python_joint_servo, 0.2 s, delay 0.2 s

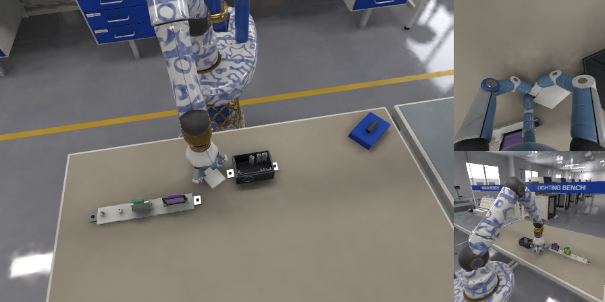R joints 3 34 14 111 -13 37 -26, 491 70 858, 0 1 -100, 70 71 1, 18, tips 0 -5 130, 21 10 132, -20 10 131. Torso joints 528. Base. Camera 898 199 1663, -51 -7 -86, -8 100 -4
arm.servo_j([0.044, 0.595, 0.248, 1.931, -0.222, 0.638, -0.451])
arm.gripper.move(0.018)
arm.move_thumb(0.000, -0.005, 0.130)
arm.move_index(0.021, 0.010, 0.132)
arm.move_middle(-0.020, 0.010, 0.131)
torso.move(0.528)
base.move(0.000, 0.000, 0.000)

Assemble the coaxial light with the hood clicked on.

arm.servo_j([0.052, 0.564, 0.258, 1.926, -0.210, 0.676, -0.460])
arm.gripper.move(0.001)
arm.move_thumb(0.000, -0.004, 0.129)
arm.move_index(0.014, 0.008, 0.128)
arm.move_middle(-0.013, 0.007, 0.128)
